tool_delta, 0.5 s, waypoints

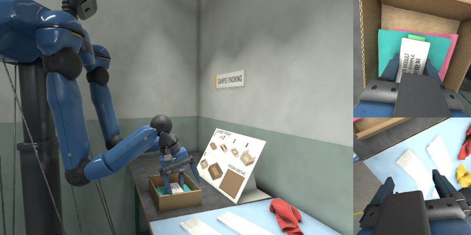R 24 306 712, 34 94 4, 93 -34 11, 94. L -11 429 949, 7 97 -24, -96 -1 -29, 58. Base. Camera 462, 0 10 100, 100 1 0

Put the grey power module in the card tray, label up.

R500500500502500499500 L500500500500501498518 B500500500
